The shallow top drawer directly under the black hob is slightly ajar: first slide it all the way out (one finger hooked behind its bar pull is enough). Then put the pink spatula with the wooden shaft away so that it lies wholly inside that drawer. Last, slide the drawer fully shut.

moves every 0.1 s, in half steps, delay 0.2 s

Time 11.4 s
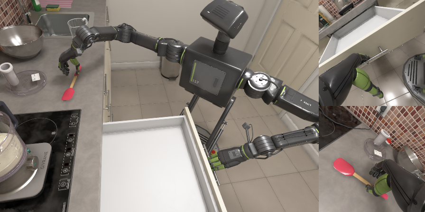C545 R400651451500600500400500490033t515523624i521571625m504571626r488571622l473573609e462627516 L585697359496599517599501516096t515512623i521388622m504394625r487392621l472393601e683632367

R496542502 Li500519506
R496544502500502500500 Li500519505l500503502
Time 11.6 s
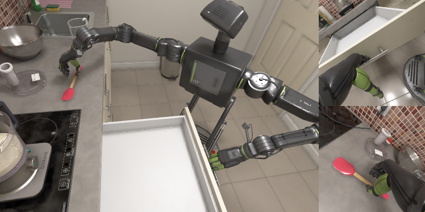C545 R400654451500600500400500490033t515523624i521571625m504571626r488571622l473573609e462628516 L584697358496599517599501517096t515512623i521390623m504394625r487393622l472395602e683632366

R499534501 Li499519505
R501522501 Li499519505
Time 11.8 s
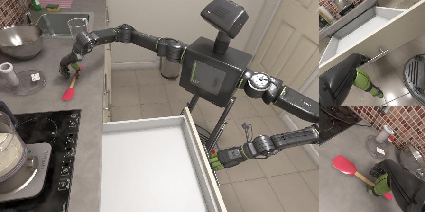C545 R399659451500600500400500491033t515523624i521571625m504571626r488571622l473573609e462628517 L584697358496599517599501517096t515512623i522391623m504394625r487394622l472396602e683632366

R504516501 Li499519505l499501500
R506510500 Ll499500500
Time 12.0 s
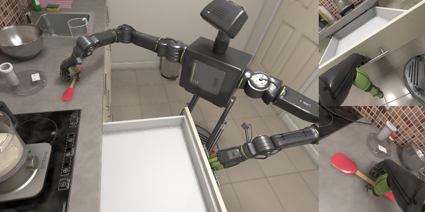C545 R398663451501600500400501492033t515523624i521571625m504571626r488571622l473573609e462629518 L583697358496599517599501517096t515512623i522393624m504394625r487394622l472398603e683632366

R506508500 Li499519505
hold
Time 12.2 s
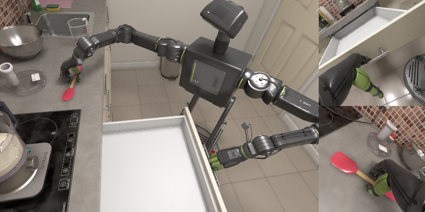C545 R398664451500600500400500492033t515523624i521571625m504571625r488571622l473573609e463629518 L583697358495599516599502517096t515512623i521393624m504394625r487394622l472398604e683632366

Rt501500500 Ll499499499
Ll499498499
R504506501t500505500i500495500m500495500r500495500l500495500
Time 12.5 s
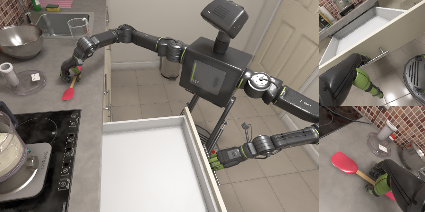C545 R398664451500600499400500492033t515523624i521571625m504571625r488571622l473573609e463629518 L583697358496599516599502517096t515512623i521394624m504394625r487394622l472398603e682632366

R504502501
R506500500i500495500m500495500r500495500l500495500 Li499519505l500498499
Rt500505500i500494500m500495500r500495500l500495500
